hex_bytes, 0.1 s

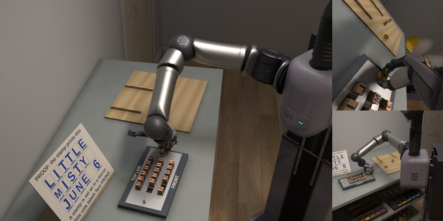R -2 896 959, 0 100 0, 41 0 91, 25, tips 13 20 105, 20 57 105, 5 58 105, -8 34 56. Base. Camera 935, 0 61 80, 100 0 0

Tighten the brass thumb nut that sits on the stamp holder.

7FB7FD8008018008B9C488008107FA801810801800800800800800800800800800
